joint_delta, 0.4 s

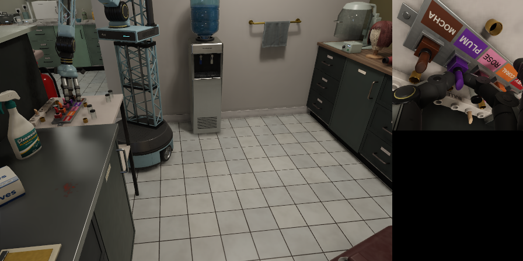R joints -13 49 0 106 -24 12 -29, 759 139 930, 27 -2 -96, 40 91 9, 9, tips 0 -15 174, 30 95 176, 0 17 178, -30 94 176. Torso joints 660. Base. Camera 1719 1396 1486, -78 -37 -50, -41 91 -2

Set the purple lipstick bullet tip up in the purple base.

R502497502500500504499510t500491500i500510495m500506499r500510495
